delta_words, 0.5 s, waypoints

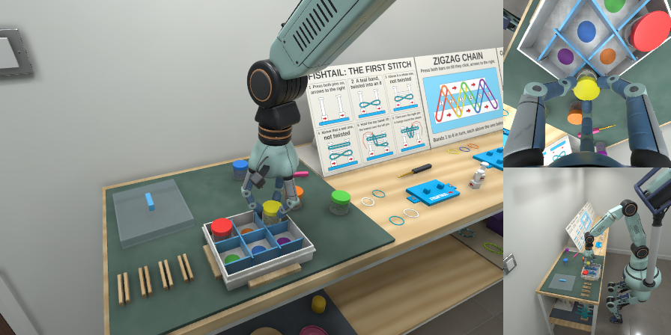R 40 371 477, 0 100 0, -63 0 78, 37, tips 0 -26 146, 22 13 146, -24 14 146. Base. Camera 440, 0 51 86, 100 0 0

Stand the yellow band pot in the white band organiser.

R down 12 away 1 tipaway 0 close 1t500499500i501500500m500501500 B500500500
